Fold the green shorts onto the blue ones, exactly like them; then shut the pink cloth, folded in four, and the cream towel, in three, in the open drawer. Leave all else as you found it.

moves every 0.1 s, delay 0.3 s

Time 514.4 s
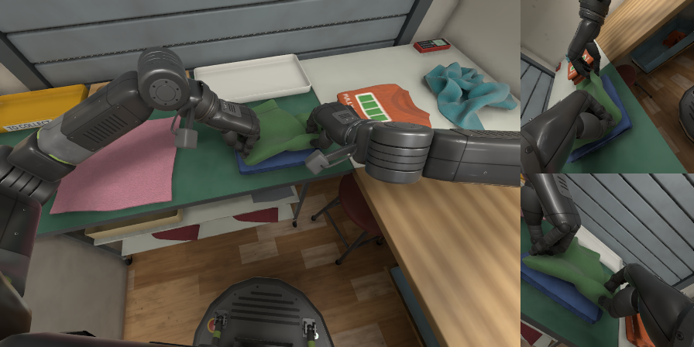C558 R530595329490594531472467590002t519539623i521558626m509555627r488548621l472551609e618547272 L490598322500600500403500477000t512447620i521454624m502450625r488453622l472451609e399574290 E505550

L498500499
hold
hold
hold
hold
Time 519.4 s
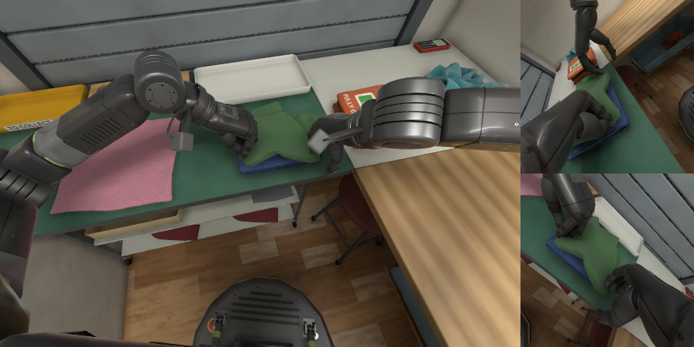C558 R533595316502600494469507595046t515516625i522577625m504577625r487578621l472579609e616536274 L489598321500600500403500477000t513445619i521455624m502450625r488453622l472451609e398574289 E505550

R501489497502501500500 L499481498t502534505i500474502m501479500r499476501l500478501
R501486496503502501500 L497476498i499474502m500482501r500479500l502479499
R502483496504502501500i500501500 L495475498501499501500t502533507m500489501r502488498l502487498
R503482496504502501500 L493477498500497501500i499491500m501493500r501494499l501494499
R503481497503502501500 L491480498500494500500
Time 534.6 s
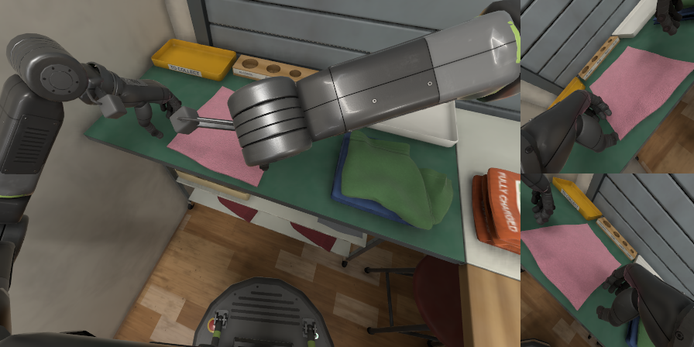C558 R501588312501600500516500599034t515522624i521571626m504571625r487572621l472574609e573524297 L447593336500600500436500423034t515478625i521429626m504429626r487428622l472426610e388587269 E505550

R493523501500505500500 L501513500
R495516500501503500500 L501509500
R498510500501502500500 L501506500
hold
R501501499
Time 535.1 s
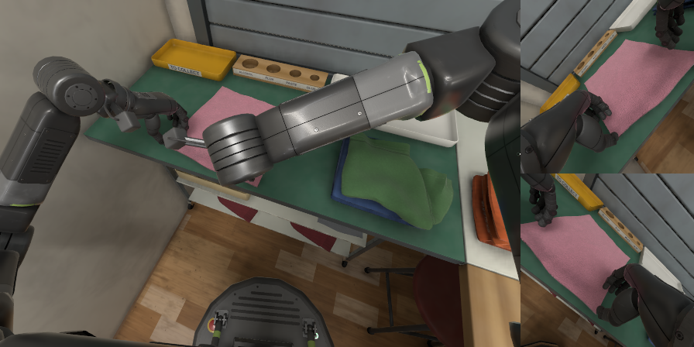C558 R496600313500600500525500597034t515522624i521571626m504571625r487572621l472574609e565532299 L448601338500600500436500423034t515478625i521429626m504429626r487428622l472426610e388589266 E505550

hold
hold
R501501499 L501500499
R500504499502500500500 L500504499501500499500
R500507499503500500500 L500507498502500498500
R500509498503500499500 L500508498503500498500
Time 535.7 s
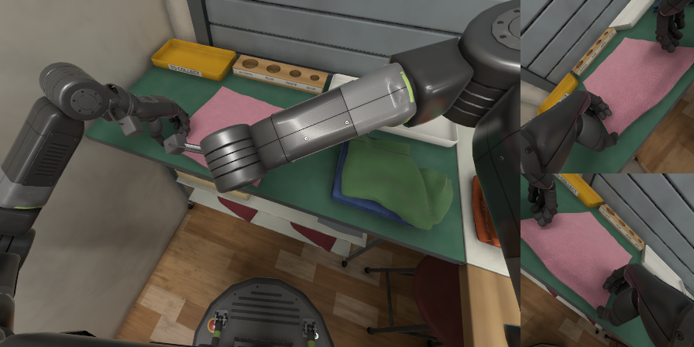C558 R496603313500600500526500596034t515522624i521571626m504571625r487572621l472574609e564533300 L448603338500600500436501423034t515478625i521429626m504429626r487428622l472426610e388590266 E505550

R501507498502500499500 L501506499
R501505499 L501505499
R501503499501500500500 L501503499
L501503499m500499500
Rm500501500
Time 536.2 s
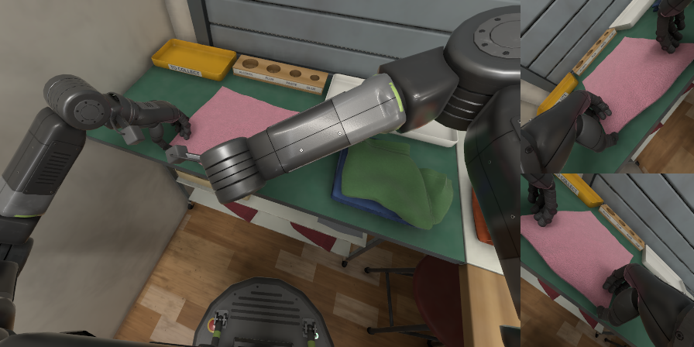C558 R496606313501600504526496596034t515522624i521571625m504571625r487572621l472574609e563534300 L448606338503600503437504423034t515478625i521429626m504429625r487428622l472426610e388591263 E505550

Ri500501500 Li500499500
R501501500 Lm500499500
L501502499
Lt500499500
Rt501500501
Li501499500
hold
Rt501500500
Rt501504500i500498500m500498501r500497500l500497500 Lt500497500i500502500m500502501r500503500l500502500
R502502500t500506499i500495500m500496500r500495500l500495500 L501502500500500500500t500495500i500505500m500504500r500505500l500505500
R502502501t500506500m500495500r500495500l501495500 L502502501m500505500r500505500
R502502501t500507500i500495500m500494500r500495500l501495500 L502502501t500494500i500506500m500506500r500505500l500505500
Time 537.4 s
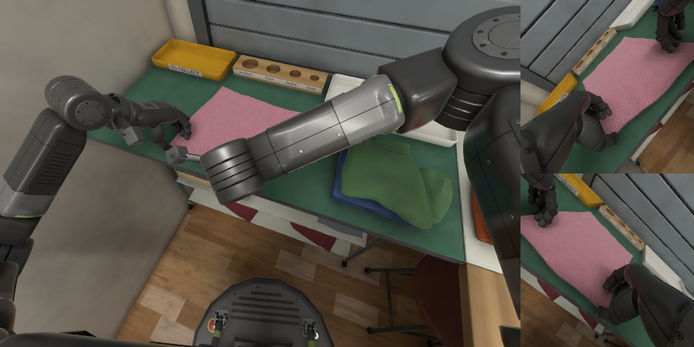C558 R495606313501600504526495596033t515522625i521571625m504571625r487571621l472573609e562534300 L447606338502600504437504423034t515478625i521429625m504429625r487429622l472427610e388591263 E505550

R502501501i500494500r500495500l500495500 L502502501t500493500i500506500r500505500l500505500
R503502502t500508499m500494499r500495500l500495500 L502502502t500492500i500506500m500506500r500505500l500506500
R503502502t500508499i500494500m500493499r500495500l500495500 L502502502t500491499i499507499m500506499r500505500l500506500
R503501502t500508499i500493499r500495500l500495500 L502502502t500495498i499507499m500506499r500505500l500506500
Ri500493500m500494500r500495500l500495500 L501502502t500497499i500507500m500506500r500506500l500506500
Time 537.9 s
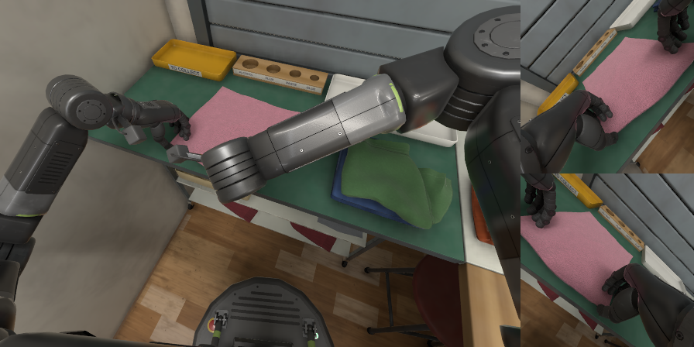C558 R496606314501600505526495596023t515527625i521565626m504566626r487563622l472565609e563534300 L448606339503600504437505423027t515477626i522436626m504434626r487437622l472435610e388592264 E505550

R502502501t500505500i500493500m500494500r500495500l500495500 L501501501i500506500m500505500r500506500l501506500
R502502500t500505500i500493500m500494500r500495500l500495500 L500501501i500506500m500505500r500506500l501506500
R503502500t500505500i500491499m500494499r500495500l500495500 L500502501i500508499m500506499r500506500l500506500
Rt500507499i500491498m500493499r500495500l500495500 L500502501i500508499m500506500r500506500l500506499
R503502500t500508499i499491497m500499499r500495500l500494500 L500502501i500508498m500506499r500505500
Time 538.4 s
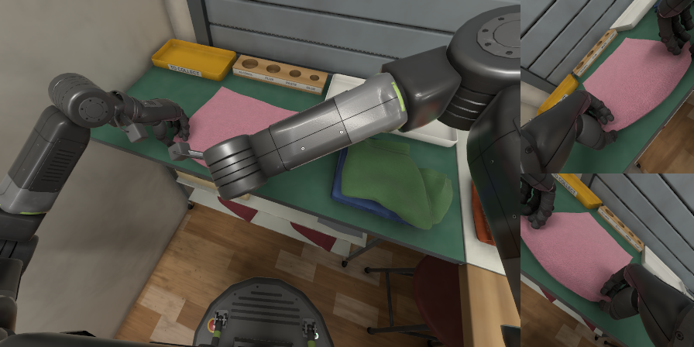C558 R496606315501600505526495596009t515534625i521557627m504559626r487555622l472557609e563534300 L449606340503600504436505423017t515474625i521443626m504441626r487446622l473445610e389592264 E505550

Rt501511497i499491497m500497498r500495500 L500502501i499508498m500506500
Rt503528488i498483493m500492496 Lt500495499i499504499m500502499l500501500
R502501499t506542476i497475488m500488494 Lt501478494i499509496m500506497
Rt506545472i495473486m501487494 Lt504462485i498517492m501510494
R501501500t506543473 Lt506455476i497523487m501513493
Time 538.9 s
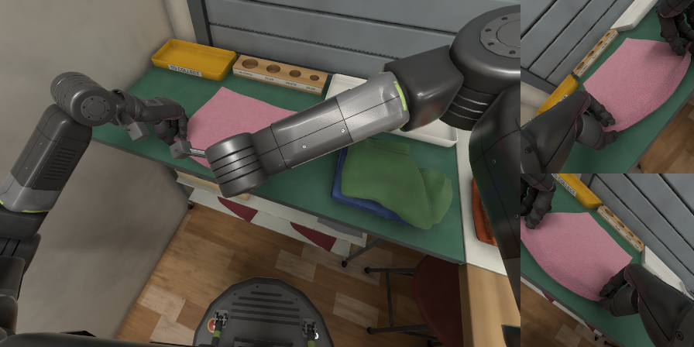C558 R497606316501600505526495596000t516538625i525551626m504554624r487547622l472549609e564534300 L449606341503600504436505423008t515472625i521453625m504447626r487453622l472451609e389592265 E505550

Lm501512494
Lt505459477i496526486m501512495
Rt507543473i496472485 Li496527485m501512494
Lt505464479m501513494
Lt506465479
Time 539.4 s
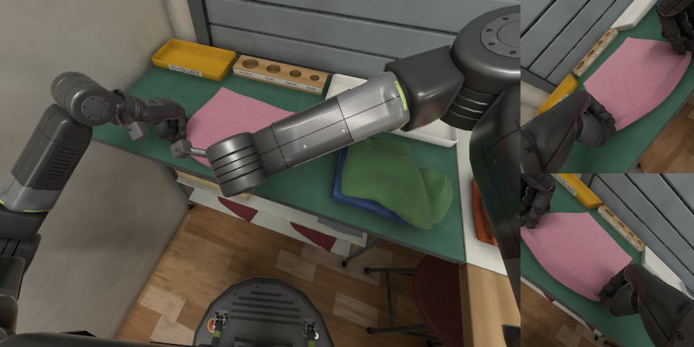C558 R497606316501600505526495596000t514540624i522552626m505553624r487547622l472549609e564534300 L449606341503600504437505423000t516459622i521453624m504451624r487453622l472451609e390592265 E505550

Rm500488494 L500501500
R502500500499500500500 L501500500i496524486m500513493
R502497500 L502497500499500501500
R502494501498500500500 L502494501498500501500
R503491502497500500500 L502491502498499501500
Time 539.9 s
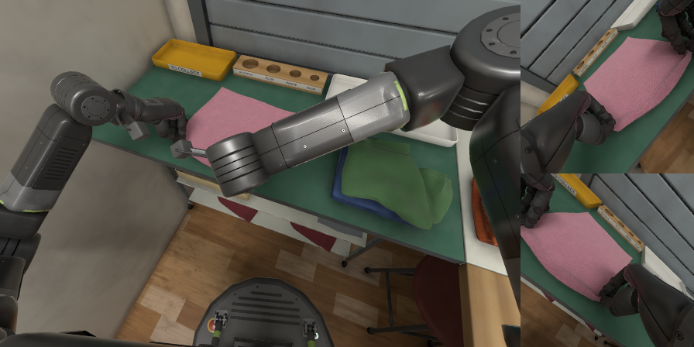C558 R497606316501600504526495596000t515540624i522552626m506553624r487547622l472549609e564534300 L449606341503600504437505423000t516458622i522452625m506451625r487453622l472451609e390592266 E505550

R504487503497500501500 L502487503497499502500m500514493
R504485503497500501500 L503484504
R504484504 L503483505
R505485506 L504484506
R506484508 L505484508
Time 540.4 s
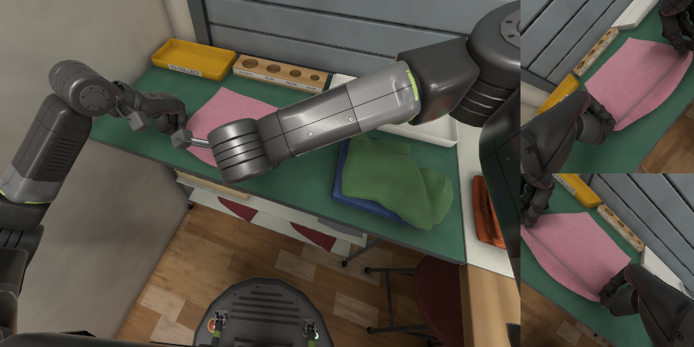C558 R498601317500600500526500596000t515541624i522552626m507553624r487547622l472549609e567532299 L450601342500600500437500422000t515456621i522452625m503451626r487453622l472451609e391590270 E505550

R506485508 L506485508
R506487508 L506486508
R504490506 L504489506
R503492505 L503492505
R502495502
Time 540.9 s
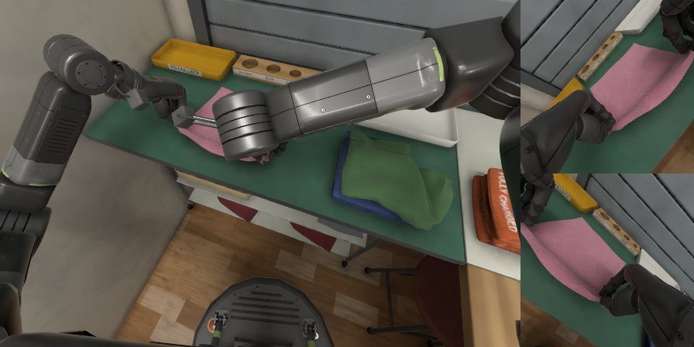C558 R500595320500600499526501596000t515541624i522552626m507553624r487547622l472549609e570528298 L451595345500600500437500422000t515454621i522451625m503452626r487453622l472451609e394587276 E505550

hold
hold
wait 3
R502500499
hold
hold
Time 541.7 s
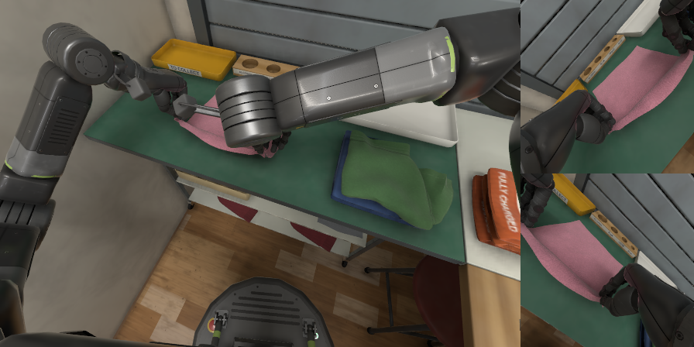C558 R501593322500600499526500596000t515541624i522552626m507553624r487547622l472549609e571527297 L452593347500600500437500422000t515454621i522451625m503452626r487453622l472451609e395586278 E505550

hold
R501497500 L502497501
R502496503 L503495503
R504492507 L505492507
R507491510 L506490510500500501500
R508488513 L509488514
R509488516 L511487516
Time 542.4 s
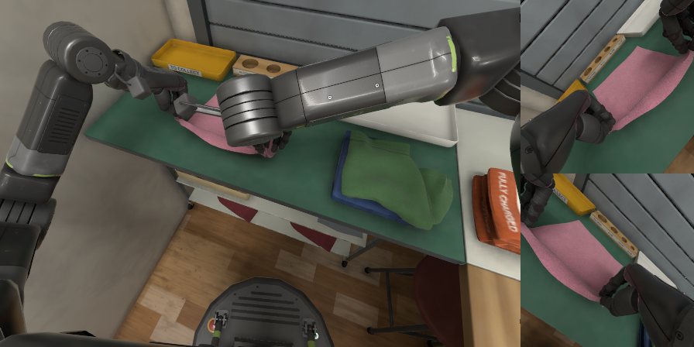C558 R501592323500600499526500596000t515541624i522552626m507553624r487547622l472549609e572527297 L453592348500600500437500422000t515454621i522451625m503452626r487453622l472451609e396586280 E505550

R510488518501500500500 L511488517
R510490518 L510490517
R510492517 L510493517
R509495517 L510495517
R509498517499500501500 L510498516500501501500
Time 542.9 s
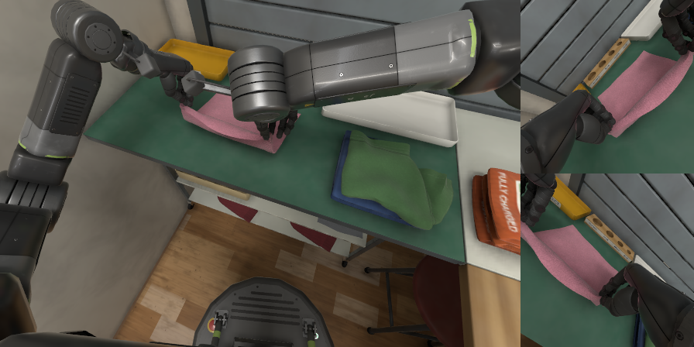C558 R505587331500600500526500596000t515541624i522552626m507553624r487547622l472549609e576525296 L457587356500600500437500422000t515454621i522451625m503452626r487453622l472451609e403582287 E505550

R509501516498500501500 L510500516499501502500
R510504516497500501500 L510503516498500502500
R510506516497500501500 L510505516498499502500
R510508516497500501500 L510507516498500502500
R509508515498500501500 L509508516498500502500
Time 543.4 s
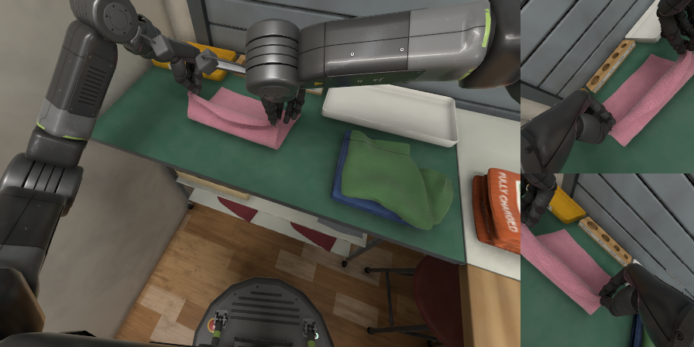C558 R509587339500600498526502596000t515541624i522552626m507553624r487547622l472549609e579526295 L461586363498600498436498423000t515454621i522451625m503452626r487453622l472451609e409579294 E505550

R509509515498500501500 L509509515498500502500
R509510514497500501500 L508510514498500502500
R508510513497500501500 L508510513498500502500
R508511512497500501500 L508510513498500502500
R507511512497500501500 L507511512498500503500
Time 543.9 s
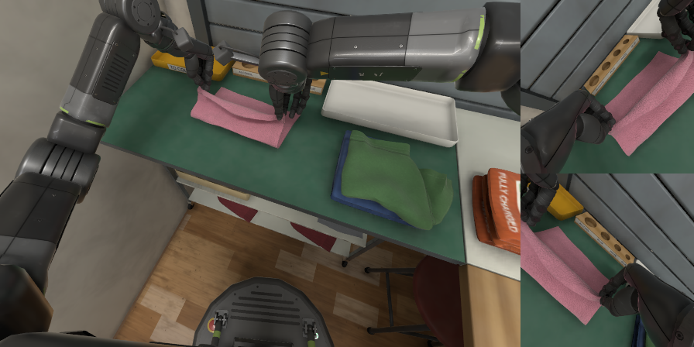C558 R513591346498600493526507596000t515541624i522552626m507553624r487547622l472549609e580529295 L465591371495600494437492423000t515454621i522451625m503452626r487453622l472451609e416576298 E505550

R507512512497500501500 L507512511498500503500
R506514511497500501500 L506513511498500502500
R506514510497500501500 L507514510498500502500
R506513508497500501500 L506513508498500502500
R505511507 L505510506498500502500
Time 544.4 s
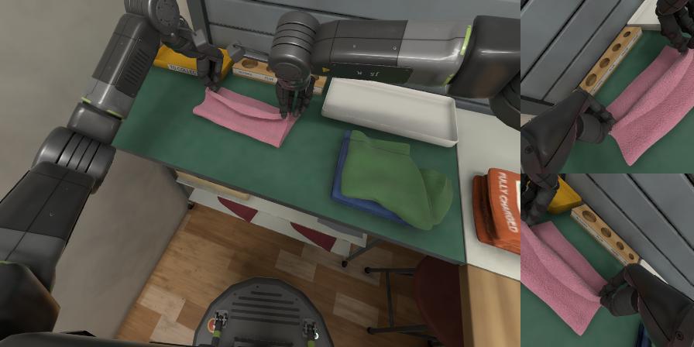C558 R516597352497599488526513596000t515541624i522552626m507553624r487547622l472549609e580534296 L468597377491599490437487423000t515454621i522451625m503452626r487453622l472451609e423574301 E505550

R503507504499500501500 L502507504
R502504502 L502505502
R501502500
hold
L500499499
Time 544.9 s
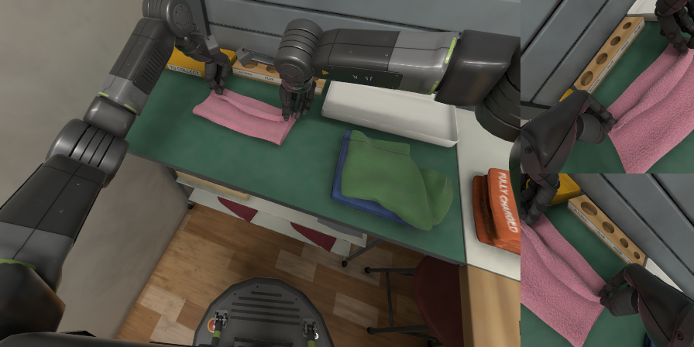C558 R518603356495599484526517595000t515541624i522552626m507553624r487547622l472549609e580537297 L470603381489598487438483424000t515454621i522451625m503452626r487453622l472451609e428573303 E505550

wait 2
R501499501 L500499500
R501499502501500499500 L501500501501500499500
R502500502502500499500 L501500501
R502500501502500499500 L501501501502500498500
hold
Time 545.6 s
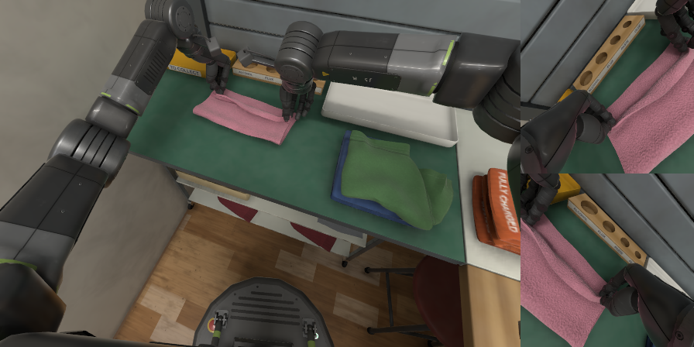C558 R518603357495599484526517595000t515541624i522552626m507553624r487547622l472549609e580538297 L470603381489599487438483424000t515454621i522451625m503452626r487453622l472451609e428573303 E505550

R501499500
hold
hold
hold
R501500499501500500500t506538478i496475488m498490496r500502500l500501500 Lt505472483i496523488m502510493r500498500l500498501
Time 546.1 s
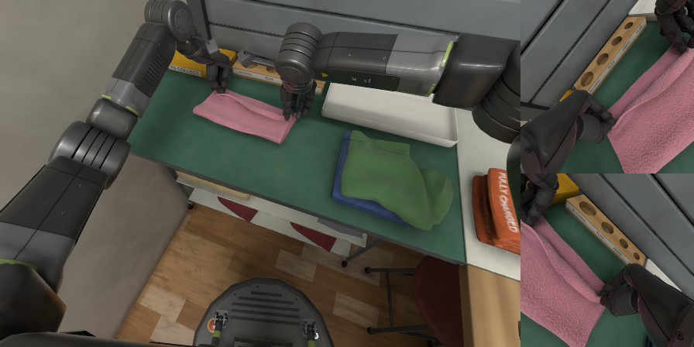C558 R518603358496599486526515595000t515541624i522552626m507553624r487547622l472549609e580538297 L470604382491599489437486424000t515454621i522451625m503452626r487453622l472451609e428574303 E505550

R501500500502500499500t503519491i498492496m498499499r500509500l499507501 L501498500501500500500t502490495i498507496m501498497r500492500l498492501
R501500501503499499500t501494499i499511500m498511501r499521502l499517501 L501499501502500499500t500512502i499489500m500487500r499482500l499482501
R501499502503499499500t501485501i499511499m499515501r500515500l500517500 L502499501503501498500t499521504i501483500m499484500r500485500l500482500
R502499502504498499500t502482501i499517499m499514501 L502499502503502497500t501521504i500485501m500487501r501491499
R502499502505498499500t501484501i500511499m499507500r501505499l501507499 L503498502504502496500t500515502i500490500m500491500r501493500l501494499
R502499502506498499500t500491500i500505500m500502500 L503499503504502496500t500505501
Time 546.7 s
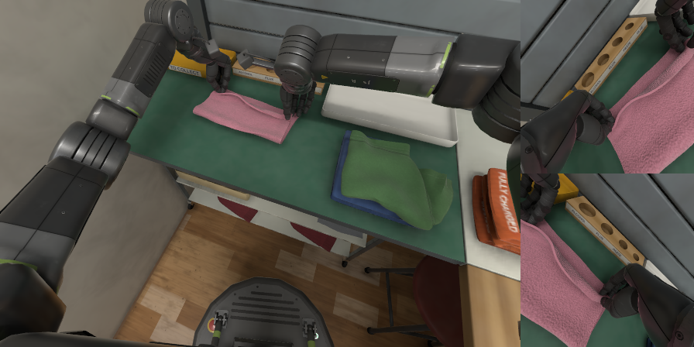C558 R519604358498599489525511596016t515532624i521561625m504565625r487564622l471566610e580538297 L471604383493599491436489424015t515467623i522438626m504438625r487436622l471433610e427575302 E505550

R502499503506498499500t499499500m500499500 L503499502505502496500t500501500
R502499503505498499500t499503500 L503499502504502497500t500499500
R502500502504499499500i500499500 L502499501504501497500
R501500501503499499500t500503500 L502499501
Rt500503500
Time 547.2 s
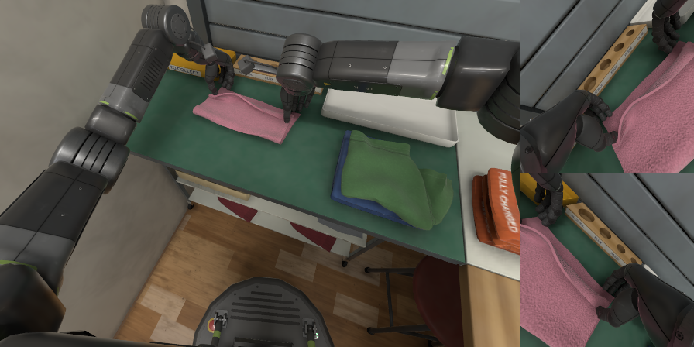C558 R519604360500600498522502598031t515523624i521569625m504568625r488569622l472571609e581538296 L472604385498600498434497425029t515475624i521432625m504432625r488431622l472429609e426577301 E505550

R501499500501499500500 L501499500501501500500
hold
hold
hold
R500499499
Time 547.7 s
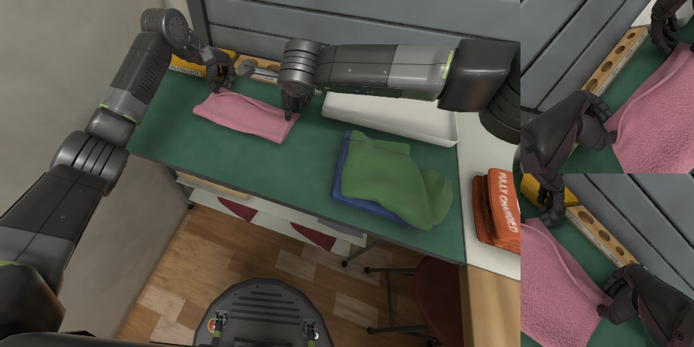C558 R520604361500600500521500598028t515526624i521569625m504568625r488569622l472571609e581538296 L473604385500600500433500426028t515475624i521432625m504432625r488431622l472429609e426578301 E505550

hold
R500499499501500500500 L501498499500500499500
R500499500502499500500 L501498499500501499500
R500499501502497500500 L501498500501503498500
R500499501503496500500 L502499500502504498500
R501499502504494500500 L503498501503506497500
R501499503505493500500t500499500 L504499501504507497500
R501499504505493499500 L505498502504508496500
